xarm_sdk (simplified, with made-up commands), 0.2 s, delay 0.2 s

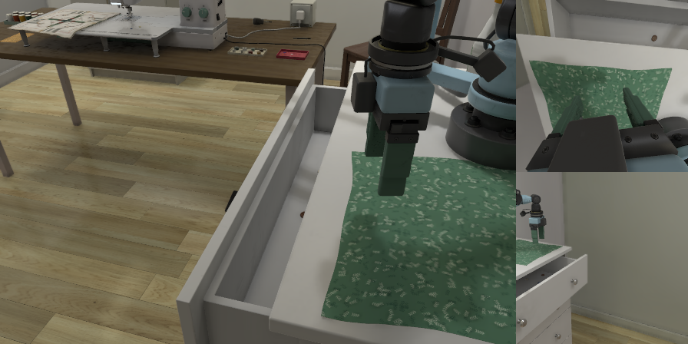R 307 -17 1038, 0 0 -100, -67 -74 0, 75. Camera 707 226 1332, -53 -64 -56, -76 65 -3
arm.set_servo_cartesian([307.0, -16.6, 1037.9, -179.8, -0.1, -42.3])
arm.set_gripper_position(678)

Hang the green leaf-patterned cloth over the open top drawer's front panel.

arm.set_servo_cartesian([303.3, -21.6, 997.1, -179.8, -0.1, -56.1])
